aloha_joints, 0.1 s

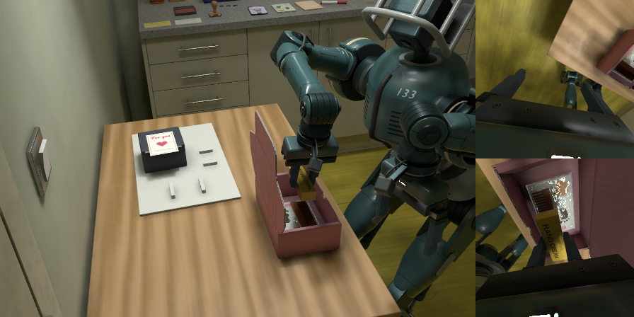R joints 116 -12 -102 64 -64 99 -2, 430 88 116, 1 -23 -97, 96 -26 7, 33. L joints 145 65 -125 99 -67 103 -151, 404 378 180, 0 0 -100, 0 -100 0, 110. Torso joints 274. Base. Camera 940 852 760, -35 -77 -54, -89 44 -5
[2.538, 1.136, -2.183, 1.720, -1.165, 1.803, -2.630, 1.00, 2.030, -0.210, -1.785, 1.120, -1.113, 1.726, -0.035, 0.30, 0.274, 0.000, 0.000, 0.000]

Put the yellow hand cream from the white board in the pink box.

[2.538, 1.137, -2.183, 1.720, -1.164, 1.803, -2.630, 1.00, 2.026, -0.243, -1.788, 1.071, -1.124, 1.728, -0.048, 0.27, 0.274, 0.000, 0.000, 0.000]
